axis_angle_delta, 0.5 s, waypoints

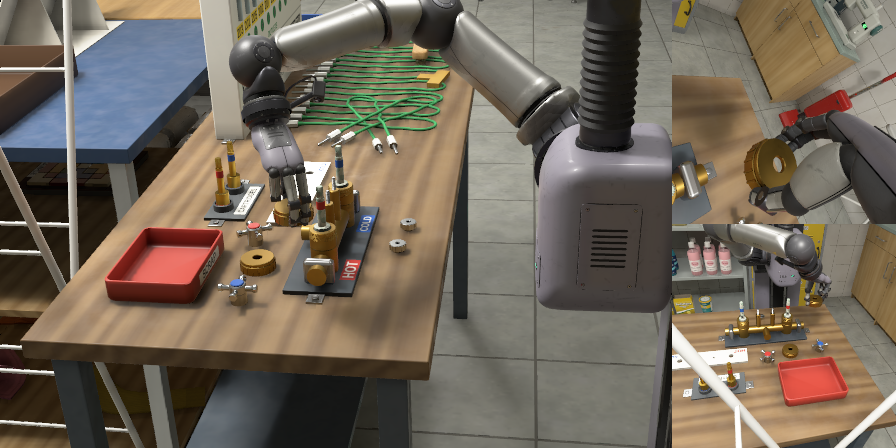R 446 9 944, 0 -1 -100, -43 90 -1, 47, tips 12 9 104, 20 69 105, 5 69 105, -8 36 47. Base. Camera 168 1147 1495, 17 -88 -44, -99 -16 -6

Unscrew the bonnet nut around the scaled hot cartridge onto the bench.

position: 1.4 6.3 -11.1; rotation: 0.01 -0.01 -1.00 41.4; gripper: 3.2; thumb: 0.2 1.8 -0.3; index: -0.1 -1.0 -0.1; middle: 0.0 -0.9 -0.2; ring: 0.0 0.0 0.0
base: 0.0 0.0 0.0
